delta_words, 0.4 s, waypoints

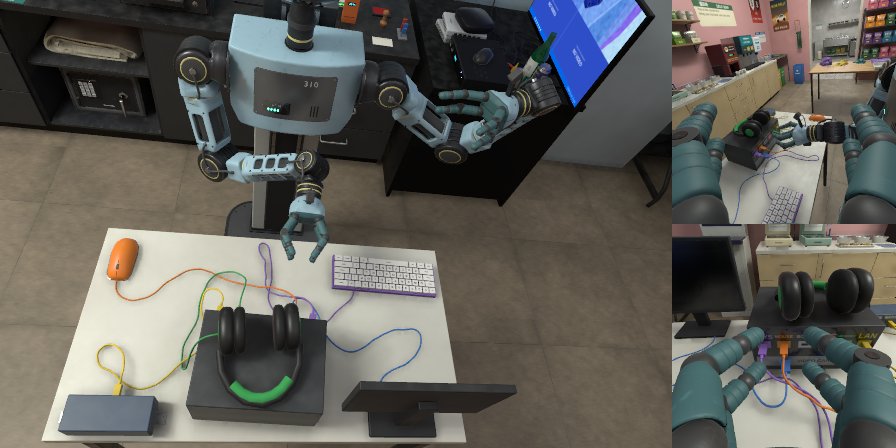R 71 880 512, -3 28 -96, -100 0 3, 33, tips 18 -25 131, 19 25 131, -19 25 131, -19 -25 131. L 366 601 704, -91 7 -42, -41 14 90, 112, tips 19 66 131, 19 -66 131, -19 -66 131, -19 66 131. Base. Camera 1084, 14 82 56, 99 -17 0

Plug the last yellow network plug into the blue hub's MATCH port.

done
